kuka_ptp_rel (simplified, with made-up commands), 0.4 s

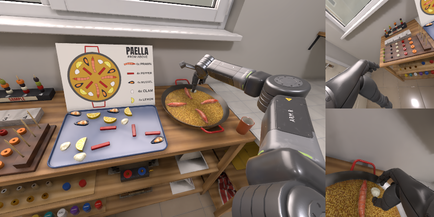R joints 118 72 -119 68 64 -56 60, 550 -672 62, 5 -7 -100, 60 -80 9, 41, tips 15 19 124, 24 75 126, 6 75 125, -10 40 66, -22 39 59. L joints 76 76 -27 112 80 -98 28, 444 399 241, 0 0 -100, -100 0 0, 96, tips 15 12 123, 21 -106 124, 4 -106 125, -13 -107 122, -28 -104 102. Torso joints 188. Base. Head -39 34. Camera 140 -57 480, 56 -52 -65, -62 -78 10

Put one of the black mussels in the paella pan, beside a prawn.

R: PTP_REL {A1 4.09, A2 -0.70, A3 0.18, A4 9.13, A5 0.91, A6 -8.01, A7 2.99}
R: GRIP(36.2)
R: SET_thumb({thumb_x 0.0, thumb_y 3.2, thumb_z 0.0})
R: SET_index({index_x -0.5, index_y -2.9, index_z 0.2})
R: SET_middle({middle_x 0.0, middle_y -1.2, middle_z 0.0})
L: PTP_REL {A1 -0.19, A2 0.06, A3 -0.04, A4 0.02, A5 -0.03, A6 0.18, A7 0.00}
